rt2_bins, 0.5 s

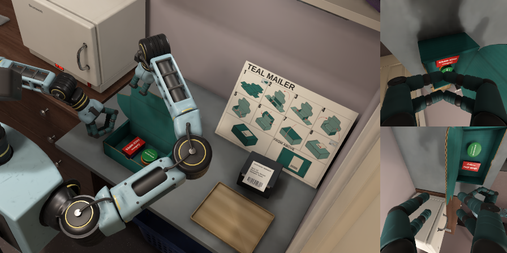R 544 -40 311, 29 33 -90, -95 2 -30, 50, tips 19 -33 131, 19 33 131, -19 33 131, -19 -33 131. L 446 35 113, 28 -58 -77, 94 -1 34, 0, tips 19 6 108, 19 -7 109, -19 -7 109, -19 6 108. Base. Camera -191 -603 1139, 59 32 -74, 55 -83 9

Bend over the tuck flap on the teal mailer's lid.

0 128 128 128 128 127 129 140 128 128 128 128 128 128 128 128 128 128 128 128 128 127 128 128 128 128 255 128 128 128 128 128 128 128 128 128 128 128 128 128 128 128
